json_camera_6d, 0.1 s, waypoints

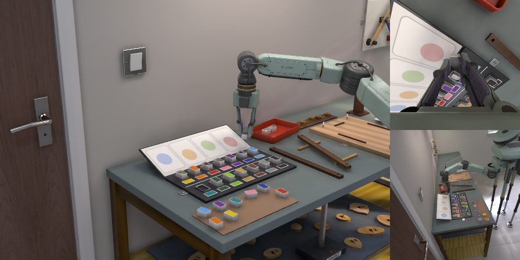R 178 3 1786, 1 94 34, 96 9 -28, 21. Base. Camera 685, -1 -94 -34
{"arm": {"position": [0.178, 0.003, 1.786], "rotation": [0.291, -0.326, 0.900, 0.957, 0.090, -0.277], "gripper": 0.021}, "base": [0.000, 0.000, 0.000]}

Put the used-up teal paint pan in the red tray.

{"arm": {"position": [0.201, -0.014, 1.830], "rotation": [0.433, -0.312, 0.845, 0.901, 0.141, -0.410], "gripper": 0.011}, "base": [-0.001, 0.000, 0.000]}
